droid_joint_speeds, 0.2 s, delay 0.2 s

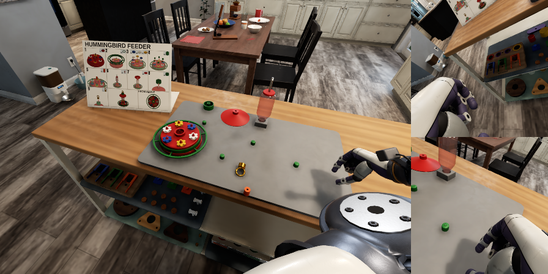R joints 52 145 -105 129 19 2 105, 185 -552 80, 27 25 -93, 72 -69 2, 15, tips 15 25 125, 15 67 126, 6 43 74, -10 40 66, -22 39 60. L joints 61 92 -76 126 72 -36 16, 450 340 76, 8 -4 -100, -90 42 -9, 23, tips 17 -20 106, 16 -73 108, 6 -44 74, -10 -40 66, -21 -39 59. Torso joints 651. Base. Head -33 44. Camera 119 -45 547, 61 -39 -69, -54 -84 0

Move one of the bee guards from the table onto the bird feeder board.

[-0.15, 0.02, -0.24, -0.23, 1.47, 0.25, -1.37, 0.84, 0.000, 0.000, 0.000, 0.000, 0.000, 0.000, 0.000, 0.000, 0.000, 0.000, 0.000, 0.000, 0.000, 0.000, 0.000, 0.00, 0.00, 0.00, 0.00, 0.00, 0.00, 0.00, 0.76, 0.000, 0.000, 0.000, 0.000, 0.000, 0.000, 0.000, 0.000, 0.000, 0.000, 0.000, 0.000, 0.000, 0.000, 0.000, 0.000, 0.000, 0.000, 0.00, 0.00, 0.00]
